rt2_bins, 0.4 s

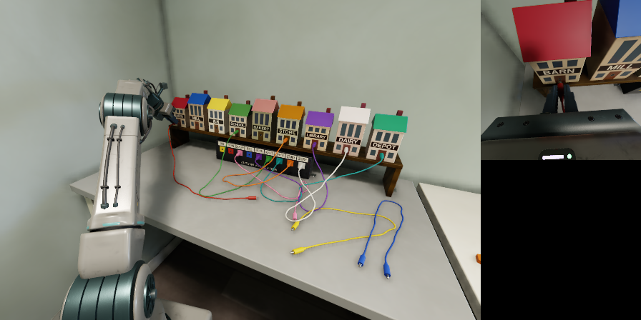R 786 261 161, 69 -17 -70, -23 -97 0, 10. Base. Camera -112 -253 430, 88 19 -43, 21 -98 1

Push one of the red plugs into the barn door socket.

0 143 123 127 128 125 127 255 128 128 128
